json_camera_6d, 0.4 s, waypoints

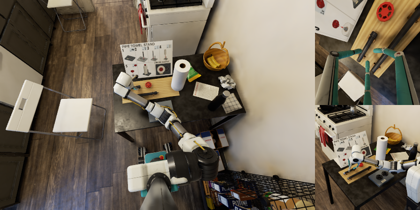R -220 -146 1121, -5 4 100, 15 99 -3, 43, tips 0 -27 200, 24 14 200, -24 14 199. Camera 1074, 0 -37 -93
{"arm": {"position": [-0.220, -0.146, 1.121], "rotation": [0.988, -0.145, 0.059, 0.147, 0.989, -0.030], "gripper": 0.043, "thumb": [0.000, -0.027, 0.200], "index": [0.024, 0.014, 0.200], "middle": [-0.024, 0.014, 0.199]}}

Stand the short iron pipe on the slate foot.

{"arm": {"position": [-0.223, -0.145, 1.149], "rotation": [0.988, -0.146, 0.059, 0.148, 0.989, -0.030], "gripper": 0.043, "thumb": [0.000, -0.027, 0.200], "index": [0.024, 0.014, 0.199], "middle": [-0.024, 0.014, 0.199]}}
